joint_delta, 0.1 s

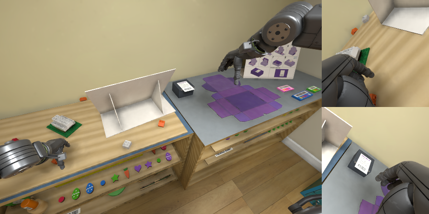R joints -10 123 19 108 104 -53 32, 503 -349 335, 0 0 -100, 100 0 0, 81, tips 13 -10 103, 18 89 104, 3 90 105, -11 90 102, -24 88 86. L joints 79 80 -96 131 40 -64 69, 443 303 90, 0 6 -100, -100 -8 0, 55, tips 13 6 105, 13 -85 105, 5 -37 62, -8 -33 56, -18 -33 50. Torso joints 672. Base. Head -12 43. Camera 134 -17 568, 72 -15 -68, -20 -98 0

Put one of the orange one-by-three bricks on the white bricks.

R499500500500500500500500 L502482487496449468387500t500500500i500500500m500500501r500500500l500500500 B500500500
